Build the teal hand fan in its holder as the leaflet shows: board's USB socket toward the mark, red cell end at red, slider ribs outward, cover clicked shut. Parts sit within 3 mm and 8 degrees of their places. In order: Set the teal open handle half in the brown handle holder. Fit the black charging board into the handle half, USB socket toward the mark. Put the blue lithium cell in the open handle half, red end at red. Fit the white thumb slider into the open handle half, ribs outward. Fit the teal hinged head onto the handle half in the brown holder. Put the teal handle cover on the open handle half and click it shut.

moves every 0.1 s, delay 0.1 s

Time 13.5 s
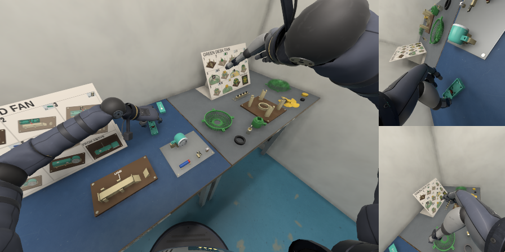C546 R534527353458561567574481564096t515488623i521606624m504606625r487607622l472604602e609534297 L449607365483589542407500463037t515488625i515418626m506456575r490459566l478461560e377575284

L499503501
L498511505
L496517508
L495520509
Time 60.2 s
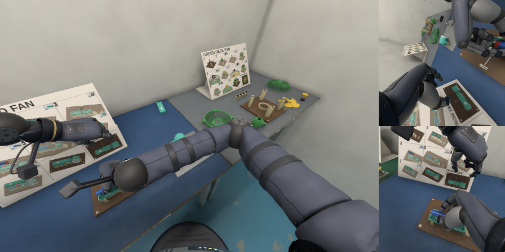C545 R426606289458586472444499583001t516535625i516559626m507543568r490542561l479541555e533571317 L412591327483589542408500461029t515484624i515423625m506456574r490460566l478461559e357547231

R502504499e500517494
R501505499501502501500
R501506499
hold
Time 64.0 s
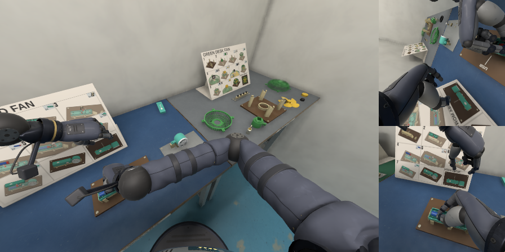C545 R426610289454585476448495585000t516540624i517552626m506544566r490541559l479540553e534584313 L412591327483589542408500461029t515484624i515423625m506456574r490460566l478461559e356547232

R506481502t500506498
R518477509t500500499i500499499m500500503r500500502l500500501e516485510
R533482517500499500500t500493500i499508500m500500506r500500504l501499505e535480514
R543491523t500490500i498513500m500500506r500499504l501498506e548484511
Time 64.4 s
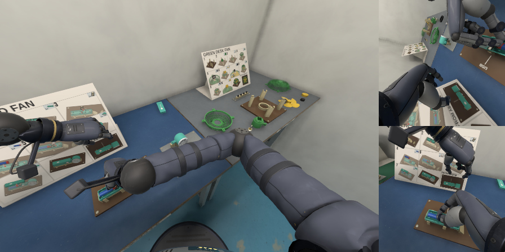C545 R431602292455586476448496585000t515539624i517551625m506544566r490541559l478540553e537580315 L412591327483589542408500461029t515484624i515423625m506456574r490460566l478461559e357546232

R548497525499499499500m500500506r500500502l500499502e557490506
R549501525i499507500m500499504r500500502l500500502e559494500
R548501525500499499500m500499503r500500502l500500502
R548502525500499499500l500500502
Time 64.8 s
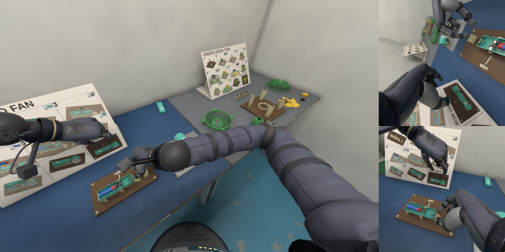C546 R451601302456586475447497585008t515530624i515563625m506544573r490541563l479539558e559575318 L412591327483589542408500461029t515484624i515423625m506456574r490460566l478461559e356547231

R549503525r500500502
R549504525499499499500r500500502e558489482
R548504525e555486479
R548504525e551485476
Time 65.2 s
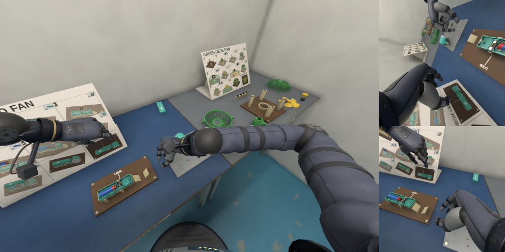C546 R472603312457586474446498584008t515530624i515563625m506543574r490540566l478539559e584572312 L412591327483589542408500461029t515484624i515423625m506456574r490460566l478461559e356547231

R548505525500499499500
R549506525
R549507525499499499500
R548507525
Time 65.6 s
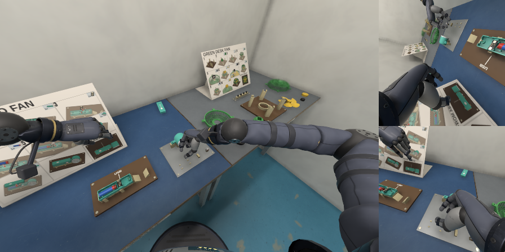C546 R493605323458587474445499584009t515530624i515563625m506543574r490540566l478539559e604566301 L412591327483589542408500461029t515484624i515423625m506456574r490460566l478461559e356547231

R547507525499499499500
R546508524
R541507521500499499500
R532506516
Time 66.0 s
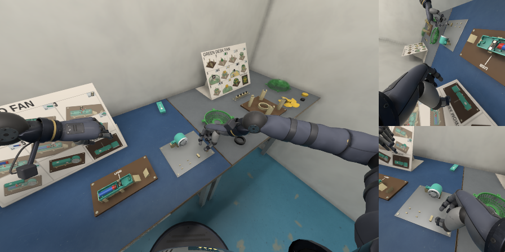C545 R513608333459587472444500583009t515530624i515563625m506543574r490540566l478539559e616562290 L412591327483589542408500461029t515484624i515423625m506456574r490460566l478461559e356547231

R521504510500499500500
R510502505e502497497
hold
hold
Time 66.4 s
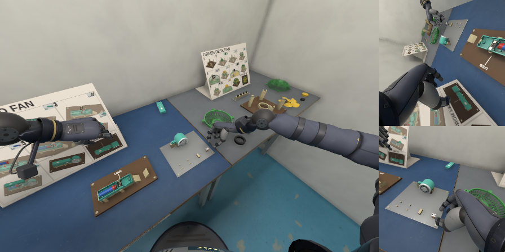C545 R520609337459587472443500582009t515530624i515563625m506543574r490540566l478539559e619562285 L412591327483589542408500461029t515484624i515423625m506456574r490460566l478461559e356547231

hold
hold
R495507497
R491514494
R490517493
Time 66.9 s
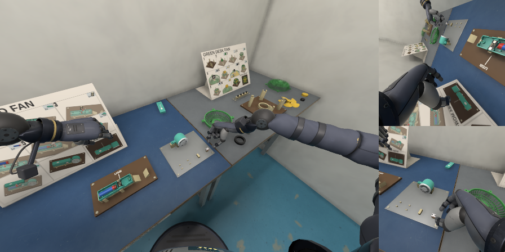C545 R520610337459587472443500582009t515530624i515563625m506543574r490540566l478539559e619562285 L412591327483589542408500461029t515484624i515423625m506456574r490460566l478461559e356547232

R493515495
R496509497
hold
hold
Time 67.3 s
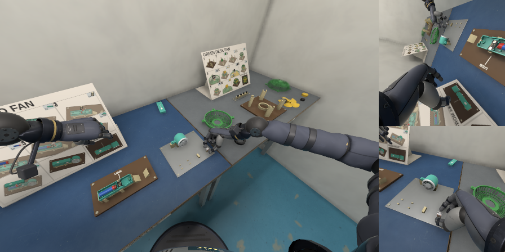C546 R516616335459587472443500582009t515530624i515563625m506543574r490540566l478539559e618564287 L412591327483589542408500461029t515484624i515423625m506456574r490460566l478461559e356547231

Rt500504500i500497500
Ri501496500
Rt500504500
Rt500504500i501496500
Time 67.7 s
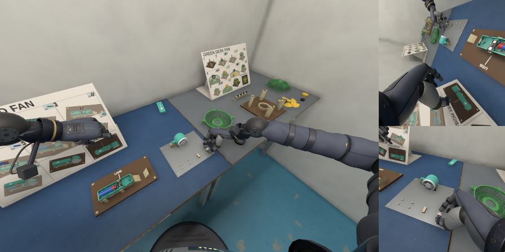C545 R516616334459587472443500582004t515533624i516561625m506543574r490540566l478539559e618564287 L412591327483589542408500461029t515484624i515423625m506456574r490460566l478461559e356547231

Rt500504500i500496500
Ri500496500
Rt500504500i500496500
Rt500502499i500497499
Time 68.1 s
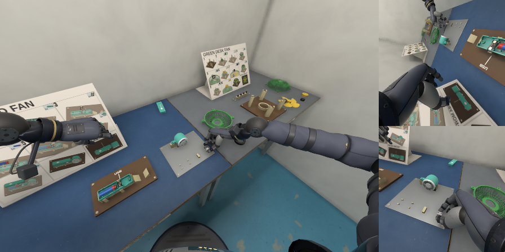C545 R516616335459587472443500582000t515536624i516557626m506543574r490540566l478539559e618564287 L412591327483589542408500461029t515484624i515423625m506456574r490460566l478461559e356547231

Rt500506498i501494498m500500497r500500497l501500498
Ri501494497
Rt500508498i501493498m500500497r500500497l501501497
Rt501508498m500500497r500500497
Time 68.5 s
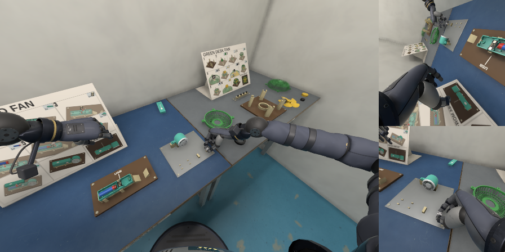C545 R516616335459587472443500582000t515537624i516556625m507543572r490540564l479539557e618564287 L412591327483589542408500461029t515484624i515423625m506456574r490460566l478461559e356547231

Rm500500497r500500497l500500498
Rt501507498m500500497r500500497l500500498
hold
R500499500m500500497r500501497l500501498
R500489500
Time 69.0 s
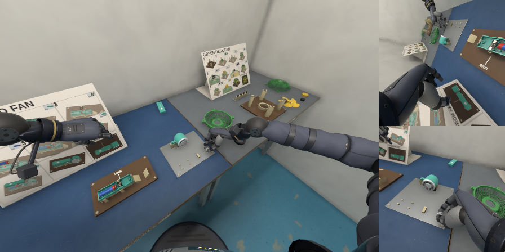C545 R516616335459587472443500582000t515537624i516556626m507544568r490540560l479540554e618564287 L412591327483589542408500461029t515484624i515423625m506456574r490460566l478461559e356547231

R500478500
R496470497m500501498r500501499l500501499
R488469493
R473476486e492492514
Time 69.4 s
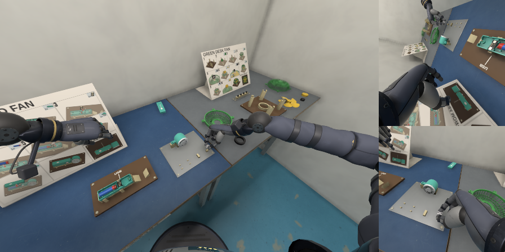C545 R516608334459587472443500582000t515537624i516556626m507544566r490541558l478541553e618562287 L412591327483589542408500461029t515484624i515423625m506456574r490460566l478461559e356547231

R460486479500501500500e483496523
R452493474
R450495473500502500500
R450496473
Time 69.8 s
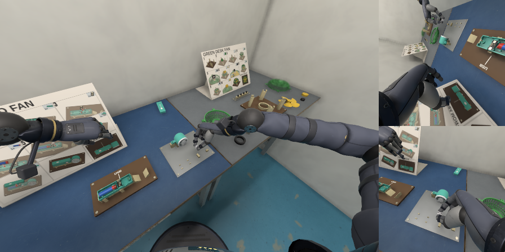C545 R501601326459587472444500583000t515537624i516556626m507545565r490542558l478541552e612560295 L412591327482589542408500461029t515484624i515423625m506456574r490460566l478461559e356547232

R451497473500502501500
R451499473
R450500473e448509529
R450500473500501500500
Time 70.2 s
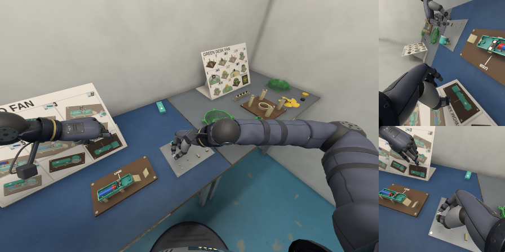C545 R480600315458587473446500584000t515537624i516556626m507545565r490542558l478541552e594565309 L412591327482589542408500461029t515484624i515423625m506456574r490460566l478461559e356547232

R450501473500502500500
R451502473
R451503474500501500500
R452505474500501500500e438508505
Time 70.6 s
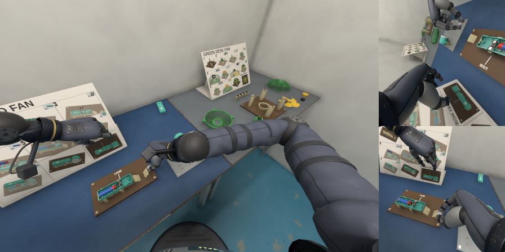C546 R458600303458587474448500585000t515537624i516556626m507545565r490542558l478541552e569570318 L412591327482589542408500461029t515484624i515423625m506456574r490460566l478461559e357547232

R456507476500502500500e445506501
R472513484
R488517492
R498513498
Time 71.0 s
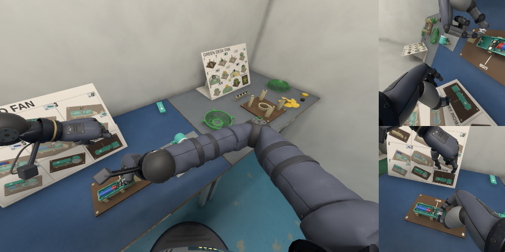C545 R441604294458587474449501586000t515537624i516556626m507545565r490542558l478541552e548574319 L412592327483589542408500461029t515484624i515423625m506456574r490460566l478461559e357547232

hold
hold
hold
R501503500
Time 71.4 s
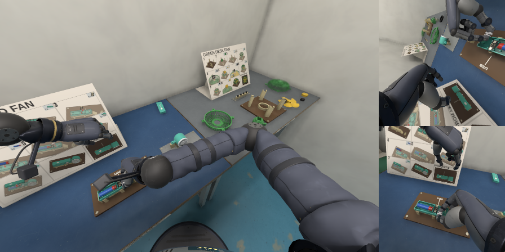C545 R440607293457587474449500586000t515537624i516556626m507545565r490542558l478541552e547576318 L412591327483589542408500461029t515484624i515423625m506456574r490460566l478461559e356547231

R501506500
R501507499
R500505500
hold
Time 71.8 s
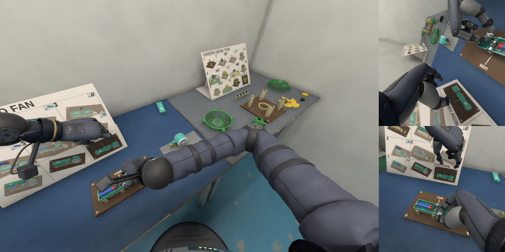C546 R440609293457587474449500586000t515537624i516556626m507545565r490542558l478541552e547577317 L412591327483589542408500461029t515484624i515423625m506456574r490460566l478461559e356547231

R500501501
R499501501
R499501502
hold
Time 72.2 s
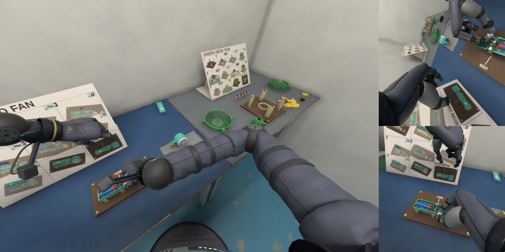C545 R440610294457587474449500586000t515537624i516556626m507545565r490542558l478541552e547578317 L412591327483589542408500461029t515484624i515423625m506456574r490460566l478461559e356547231

R500500501
R500501500
hold
R501501499
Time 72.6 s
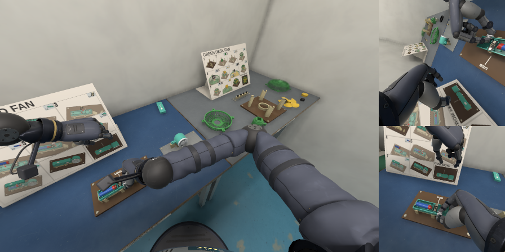C545 R440610294457587474449500586000t515537624i516556626m507545565r490542558l478541552e547578317 L412591327483589542408500461029t515484624i515423625m506456574r490460566l478461559e356547232

hold
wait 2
Rt501503499i501496499
Rt500501500i500499500
Rt500498500i500501500
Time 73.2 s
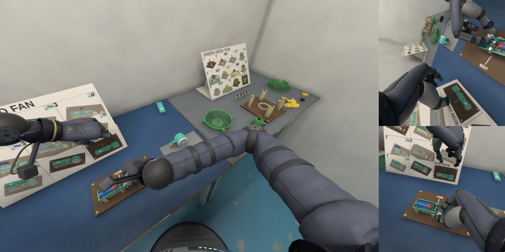C545 R440611294457587474449500586000t515537624i516556626m507545565r490542558l478541552e547578317 L412591327483589542408500461029t515484624i515423625m506456574r490460566l478461559e357547231

Rt500497500i500503500
Rt500496500i499504500
Rt500496500i499506500m500500502r500500502l500500501
Ri499504500m500499505r500499504l501498503
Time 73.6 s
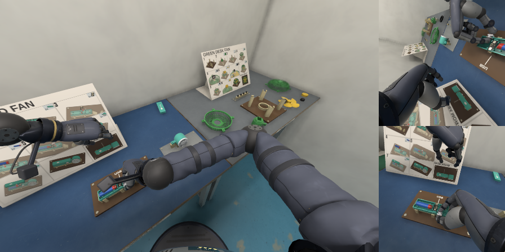C545 R440611294457587474449500586002t515534624i516558626m507545565r490542558l478541552e547578317 L412591327483589542408500461029t515484624i515423625m506456574r490460566l478461559e357547231

Rm500500504l500499503
Rm500499506l501497504
Rm499500505r500500502
R500495500m500499504r500500502l501499503
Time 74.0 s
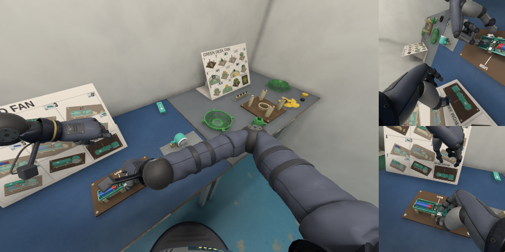C545 R440611294457587474449500586007t515531624i515563626m507544569r490541561l478540556e547578317 L412591327483589542408500461029t515484624i515423625m506456574r490460566l478461559e357547231

R500485500m500500502
R500477500m500500501r500500502e497485505
R500476500r500500502l500500501e496484505
R500483500e498488504
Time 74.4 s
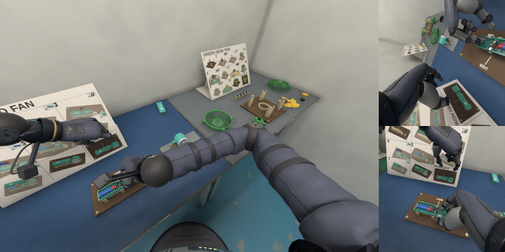C545 R440605294457587474449500586007t515531624i515563626m507543574r490541564l479539558e547575318 L412591327483589542408500461029t515484624i515423625m506456574r490460566l478461559e357547231

R500492499r500500502
hold
hold
hold
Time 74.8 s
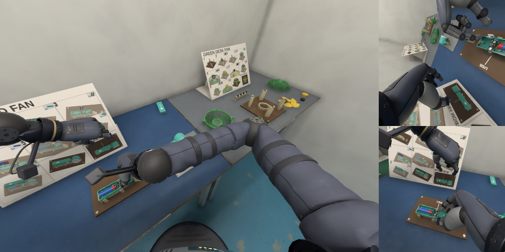C545 R440601294457587474449500586007t515531624i515563626m506543574r490541566l479539559e546572319 L412591327483589542408500461029t515484624i515423625m506456574r490460566l478461559e357547231

Rt500498500i500502500m500500501
Rt500490502i500513502m499501510
Rt500475502i503527502m498514535
Rt500465500i507535500m497544548
Rt500466497i506528497m499558539
Ri506518496m502544517
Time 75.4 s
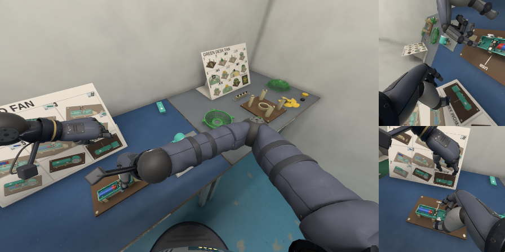C545 R440601294457587474449500586034t515516627i516582628m505548597r490541566l479539559e546572319 L412591327483589542408500461029t515484624i515423625m506456574r490460566l478461559e357547231

Rm503525502
Rm502510499
hold
Rm500503500
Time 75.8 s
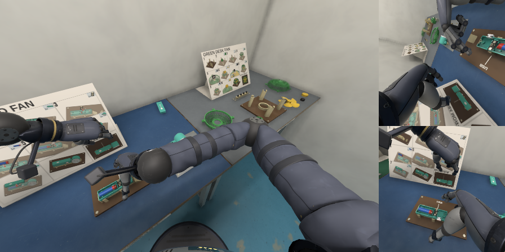C545 R440601294457587474449500586096t515488623i524606624m506604625r490541566l479539559e546572319 L412591327483589542408500461029t515484624i515423625m506456574r490460566l478461559e357547231

hold
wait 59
R508498508t500505501i500497501m500498500
R517496518t500515501i500486501m500490500
R526495528499499501500t500516501i500484501m500488500
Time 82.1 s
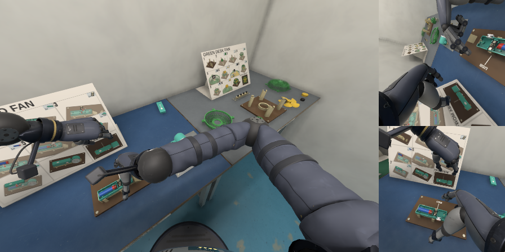C545 R441600295457587474449500586096t515488623i524606624m506606625r490541566l479539559e548571319 L412591327483589542408500461029t515484624i515423625m506456574r490460566l478461559e357547232

R532495534499498501500t500513500i500487500m500488500
R535495538m500489500
R536495539500499500500t500503500i500496500m500495500e548487494
R536497540500498500500i500498500m500495500
